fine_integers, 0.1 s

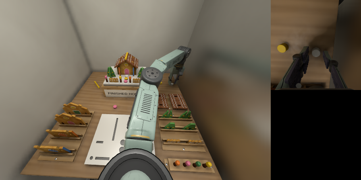R 840 -313 36, 0 0 -100, -4 -100 0, 38. Base. Head 0 43. Camera 239 0 503, 73 0 -68, 0 -100 0
84024,-31312,3564,-31374,626,-46,3770,0,0,0,-1,7508

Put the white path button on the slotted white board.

84078,-31313,2881,-31379,621,-51,3772,-24,-5,2,-11,7505
